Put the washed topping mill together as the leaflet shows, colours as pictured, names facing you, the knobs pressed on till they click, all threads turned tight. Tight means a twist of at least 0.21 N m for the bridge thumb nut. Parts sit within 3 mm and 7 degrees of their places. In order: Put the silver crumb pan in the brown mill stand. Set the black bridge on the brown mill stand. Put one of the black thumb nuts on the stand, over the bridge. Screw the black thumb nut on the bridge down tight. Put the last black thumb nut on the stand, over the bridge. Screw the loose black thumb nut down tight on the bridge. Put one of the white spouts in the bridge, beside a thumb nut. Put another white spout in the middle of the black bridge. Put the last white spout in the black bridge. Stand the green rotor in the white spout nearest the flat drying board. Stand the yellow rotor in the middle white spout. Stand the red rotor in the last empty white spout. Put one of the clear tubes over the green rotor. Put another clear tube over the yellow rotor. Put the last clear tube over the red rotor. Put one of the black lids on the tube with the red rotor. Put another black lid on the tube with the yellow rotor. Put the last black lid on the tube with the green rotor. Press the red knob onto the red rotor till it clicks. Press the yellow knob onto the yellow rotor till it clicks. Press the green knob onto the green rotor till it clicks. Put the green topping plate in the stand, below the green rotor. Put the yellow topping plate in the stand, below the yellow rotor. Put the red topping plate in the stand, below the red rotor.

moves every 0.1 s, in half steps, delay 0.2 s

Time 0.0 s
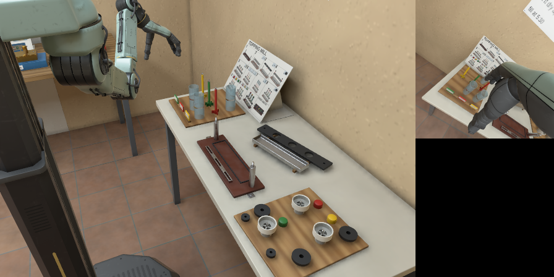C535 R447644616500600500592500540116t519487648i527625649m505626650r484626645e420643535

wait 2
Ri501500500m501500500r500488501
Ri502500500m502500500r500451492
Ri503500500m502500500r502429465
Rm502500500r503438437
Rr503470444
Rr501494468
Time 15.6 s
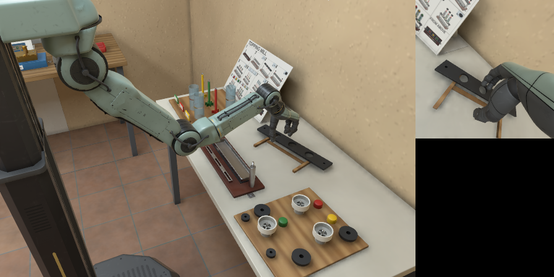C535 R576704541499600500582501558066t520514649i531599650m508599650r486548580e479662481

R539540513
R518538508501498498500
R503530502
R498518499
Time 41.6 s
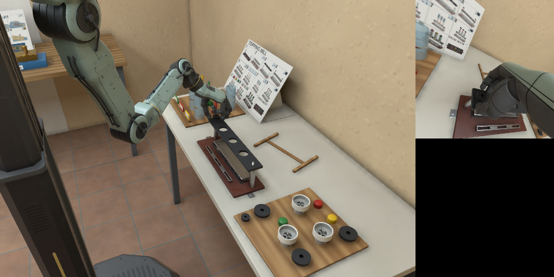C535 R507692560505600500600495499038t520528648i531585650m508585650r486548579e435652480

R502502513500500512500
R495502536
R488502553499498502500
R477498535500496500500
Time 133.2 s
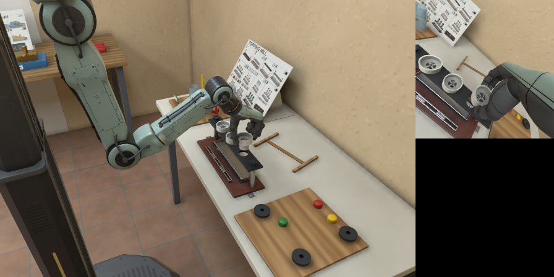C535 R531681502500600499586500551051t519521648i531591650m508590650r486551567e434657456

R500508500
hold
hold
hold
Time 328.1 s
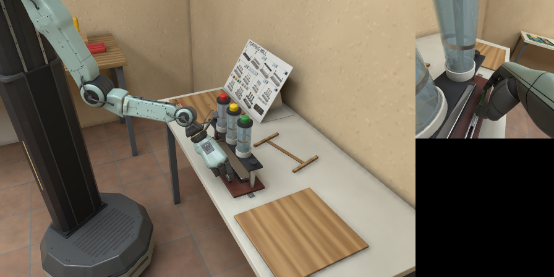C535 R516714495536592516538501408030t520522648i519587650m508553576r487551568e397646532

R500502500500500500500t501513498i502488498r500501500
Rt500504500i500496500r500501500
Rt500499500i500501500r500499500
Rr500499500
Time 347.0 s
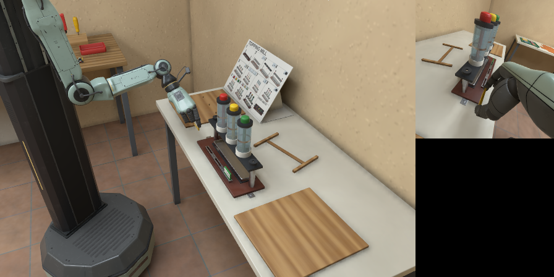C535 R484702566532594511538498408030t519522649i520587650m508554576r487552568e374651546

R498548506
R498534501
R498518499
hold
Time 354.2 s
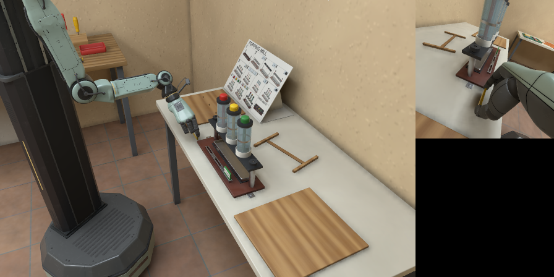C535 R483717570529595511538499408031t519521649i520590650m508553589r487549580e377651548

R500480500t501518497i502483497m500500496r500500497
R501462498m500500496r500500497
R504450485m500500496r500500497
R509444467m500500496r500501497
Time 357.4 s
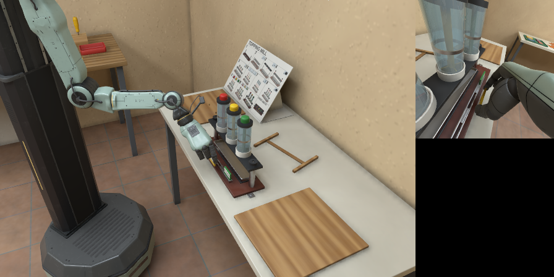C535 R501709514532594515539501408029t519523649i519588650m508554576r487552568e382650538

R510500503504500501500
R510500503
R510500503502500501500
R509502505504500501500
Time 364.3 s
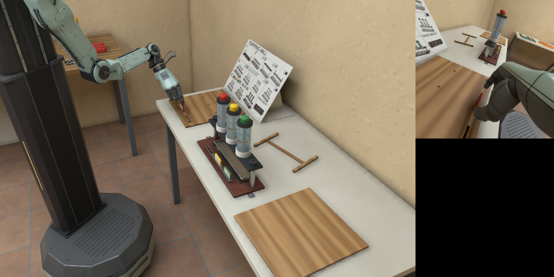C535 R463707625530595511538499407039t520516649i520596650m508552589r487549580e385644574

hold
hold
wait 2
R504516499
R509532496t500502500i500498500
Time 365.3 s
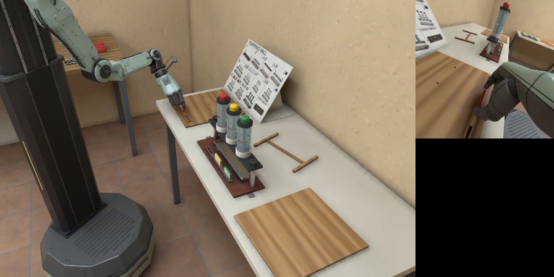C535 R464713625529595511538499407035t519519649i520593650m508552589r487549580e386643575

Ri500495500
Rt501500500i500499500
Rt501506499i501493499m500500499r500500499
Rt501513498i502487498m500499496r500500496
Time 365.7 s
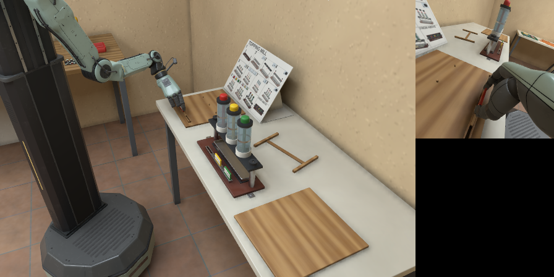C535 R464715625529595511538499407031t519521649i520589650m508552589r487549580e386643575

R500496500t500517497i502484497
R500480500m500500496r500500496
R501462496t501517497i502483497m500500496r500500497
R507448483m500500496r500500497
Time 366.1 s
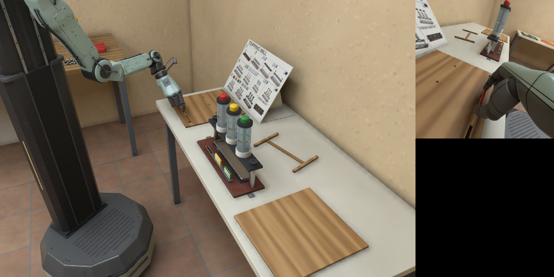C535 R464714625529595511538499407029t520522648i520588650m508551586r487549576e386643575

R511444466m500500496r500500497
R516456438m500500496r500501497
R525472415501502498500
R527486406m500500497r500501497
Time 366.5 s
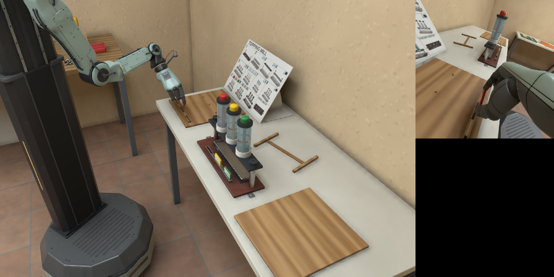C535 R466703620529595512538500408029t519523648i520588650m508552581r487549572e384645571

R528494404501500498500
R528498404m500501498r500501497
R528498404499500498500
R528498404
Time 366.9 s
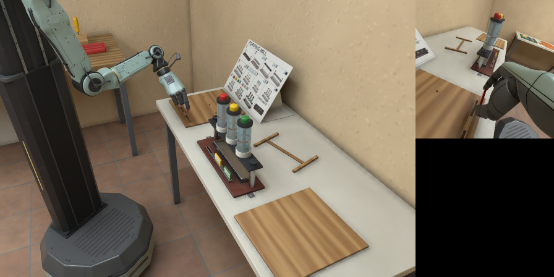C535 R472700599529595513538501407029t519523648i520588650m508552578r487550569e380649558

R526498401499500498500m500502499r500501499
R526498401499500496500
R528498404
R527498406
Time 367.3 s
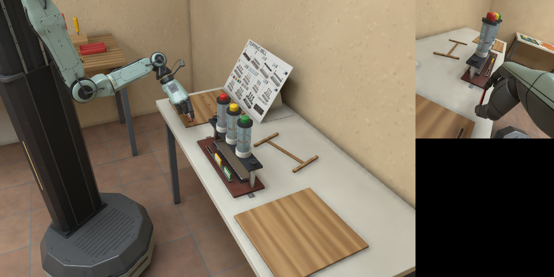C535 R478699577530595513538500408030t519523648i520588650m508554576r487551567e375651549

R528498404
R528496402499500498500
R528498404
R527506406
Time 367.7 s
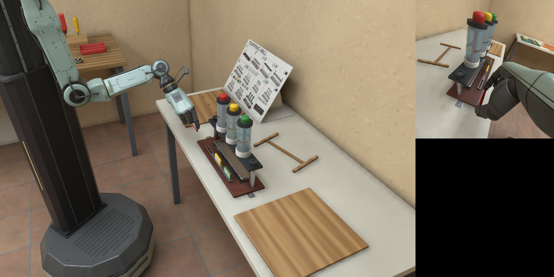C535 R484699556531594513539500408030t519523648i520588650m508554576r487552567e372652544

R525514414501500496500
R518530439
R510544463
R506542485
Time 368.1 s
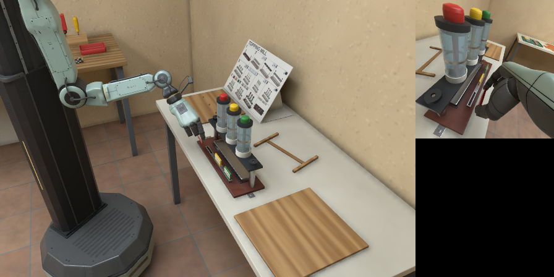C535 R490701537532594514539501408030t519523648i520588650m508554576r487552567e371652541

R501534496
R499518502
hold
hold
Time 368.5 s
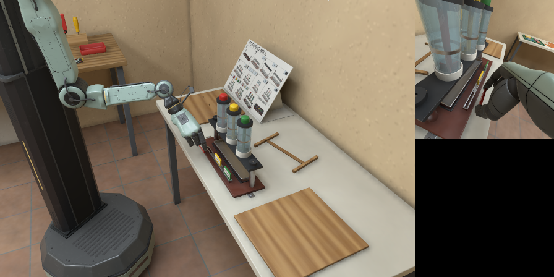C535 R491709534532594514539500408030t519523648i520588650m508554576r487552567e371652541

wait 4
R502500501
R506502502
R510502503502500501500
R510502503504502501500
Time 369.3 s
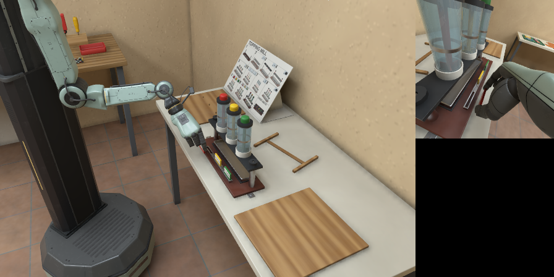C535 R491709534533594514539500408030t519523648i520588650m508554576r487552567e371652541

R510500503504502501500
R510500503504500501500
R510500503t503517497
R510500503502500501500
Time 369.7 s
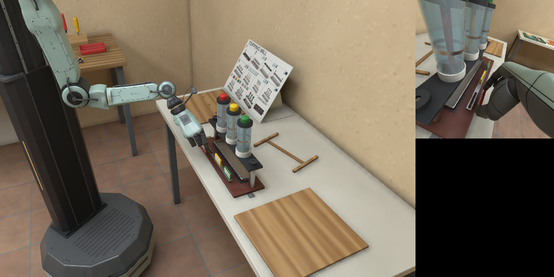C535 R493709535532593516538502408030t519523648i520588650m508554576r487552567e374651541

R510502503504500501500
R510502503
R510500503502500501500
R510500503504500501500
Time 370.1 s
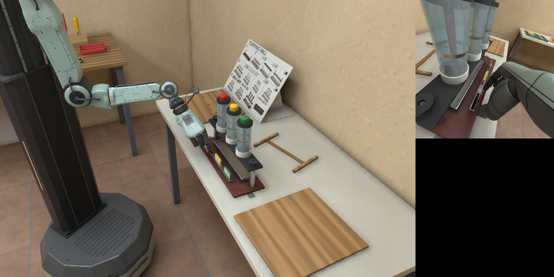C535 R495710535531593518538505408030t521523648i520588650m508554576r487552567e376651541

R510500503
R510502503502500499500
R508504502502500499500
R502504501502500501500
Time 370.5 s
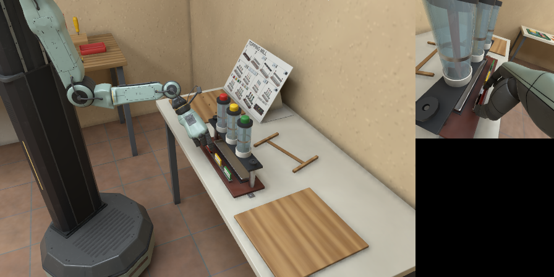C535 R498710536531593520538507408030t521523648i520588650m508554576r487552567e379651541

R500504500
R500506500t500517497
R501506498
R503502495
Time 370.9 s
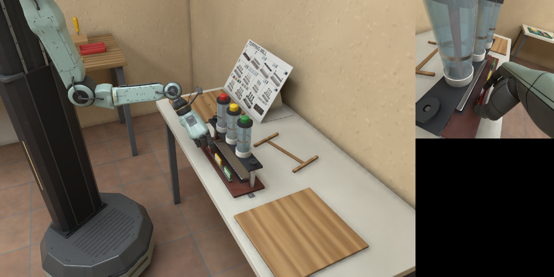C535 R498711536531593521538508408030t521523648i520588650m508554576r487552567e380651541

R503502495496500501500
R500504500490500497500
R501506504488502497500
R500508506490500499500
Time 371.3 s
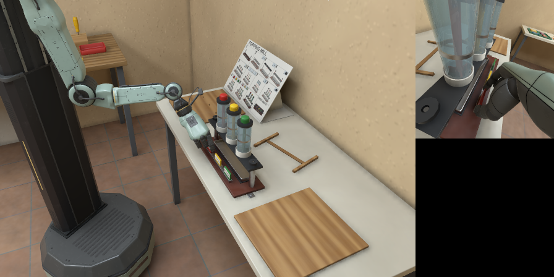C535 R499712536531593520538507408030t520521649i520587650m508554576r487552567e380651542

R503508505492500500500
R501508502497500497500
R500506500501500496500
R498506499
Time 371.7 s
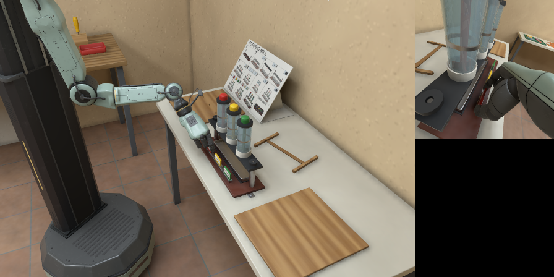C535 R499713537532594513538500408030t520521649i520587650m508554576r487552567e381650542

R500504500
hold
hold
Rt501514498i501488498
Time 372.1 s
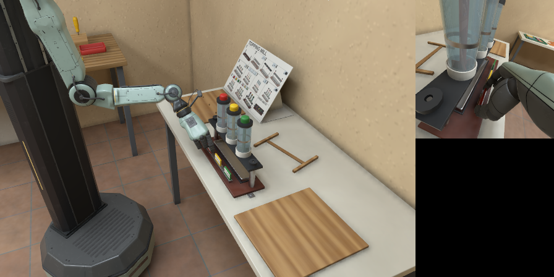C535 R499714537534593513538500408030t520521649i520587650m508554576r487552567e380651542

Rt500505500i500496500
Rt500499500i500501500
hold
Rt500499500i500501500
R500502500
Rt500497500i500503500
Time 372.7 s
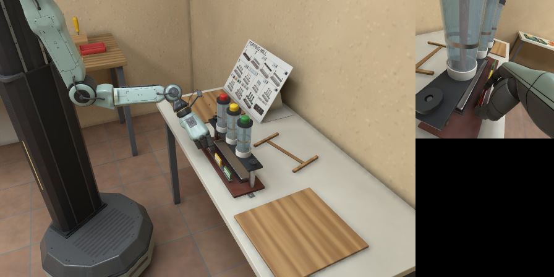C535 R499714537533593513538500408033t520520649i520588650m508554576r487552567e380651542

hold
hold
Rt500501500i500502500m500499505r500498505
Rt500502500m500500507r500498506
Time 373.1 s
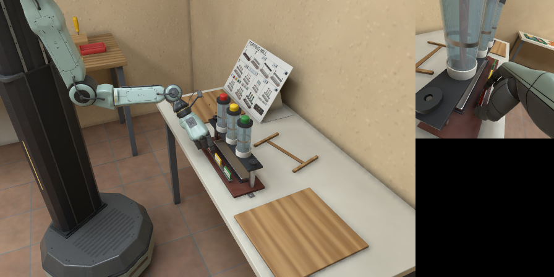C535 R499715537533593513538500408036t520518649i520591650m508554576r487552567e380651542

Rm500500507r500499506
Rm500500507r500499507
Rm500499506r500499506
Rm500499505r500499505
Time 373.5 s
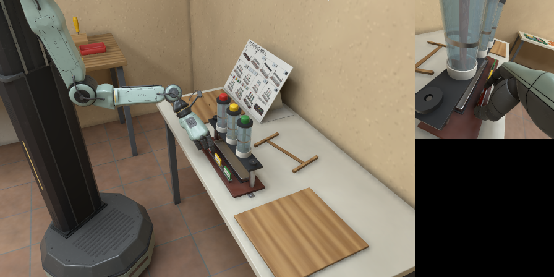C535 R499715537533593513538500408036t520519649i520593650m508554582r487550572e380651542

R500496500t500499500i500502500m500499503
R500480500t500497500i500503500
R498460499r500500501
R491438495
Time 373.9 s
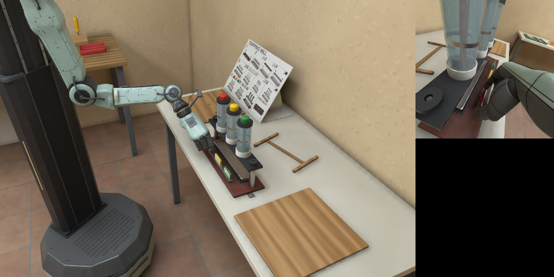C535 R499714537533593513538500408036t520519649i520593650m508553589r487549579e380651542

R480426490i500501500
R465422484t500496500i500504500
R450420478t500493500i500508500
R438426475t500490500i500510500
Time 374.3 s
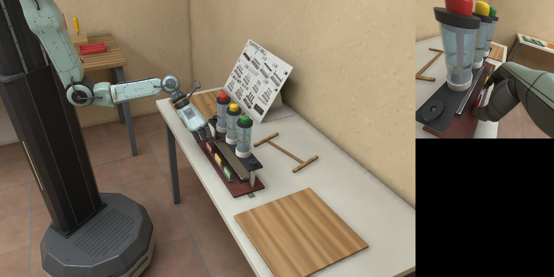C535 R497702536534593513538500408039t520516649i520595650m508552589r487549580e377651542

R435436472t500489500i500511500
R437454473t500488500i500511500
R444474477t500490500i500510500
R463498484
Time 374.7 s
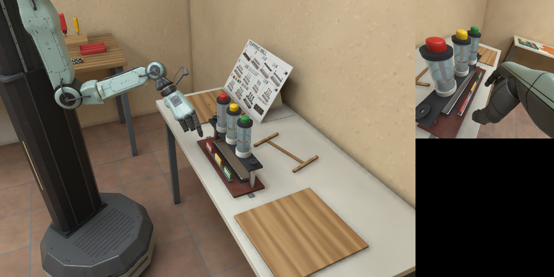C535 R484686531534593514538500408054t520506649i520606650m508552589r487549580e366652540

R484516492
R495516497
hold
hold
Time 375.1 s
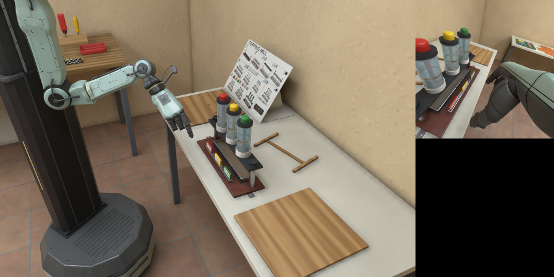C535 R476684527534593514538500408069t520497649i520616650m508552589r487549580e358652539

hold
hold
hold
hold
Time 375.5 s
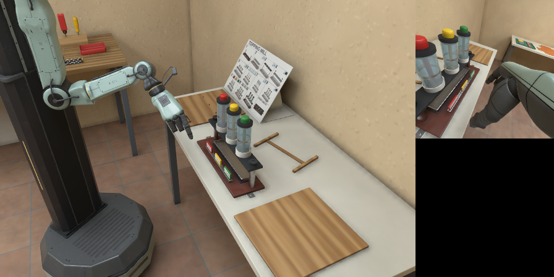C535 R476685527533593514538500408069t520496649i520616650m508552589r487549580e357652539

hold
hold
hold
hold
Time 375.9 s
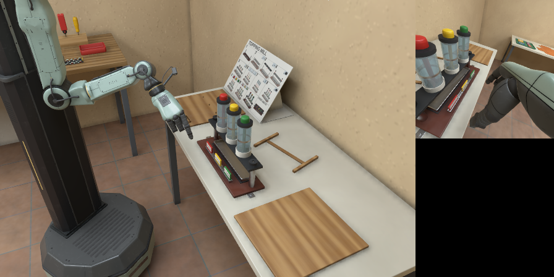C535 R476685527533593513538500408069t520496649i520616650m508552589r487549580e357652539

hold
hold
hold
hold
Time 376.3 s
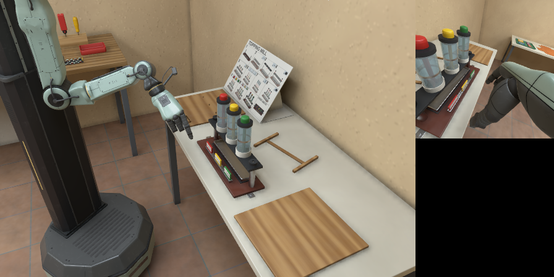C535 R476685527533593513538500408069t520496649i520616650m508552589r487549580e357652539

done
